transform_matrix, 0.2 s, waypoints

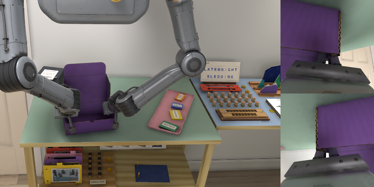R 207 -106 42, 71 3 -71, -9 99 -5, 14. L 194 103 43, 70 8 -71, -9 100 3, 13. Base. Camera -1019 105 870, 83 -23 -50, -22 -97 8
right matrix: -0.700 -0.090 0.708 0.207 -0.102 0.994 0.026 -0.106 -0.707 -0.054 -0.705 0.042; gripper: 0.014
left matrix: -0.707 -0.085 0.702 0.194 -0.040 0.996 0.080 0.103 -0.706 0.028 -0.708 0.043; gripper: 0.013
base: 0.000 0.000 0.000

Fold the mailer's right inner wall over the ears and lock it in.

right matrix: -0.702 -0.092 0.706 0.208 -0.124 0.992 0.006 -0.109 -0.701 -0.083 -0.708 0.037; gripper: 0.011
left matrix: -0.707 -0.087 0.702 0.194 -0.038 0.996 0.085 0.103 -0.706 0.033 -0.708 0.043; gripper: 0.011
base: 0.001 0.000 0.000
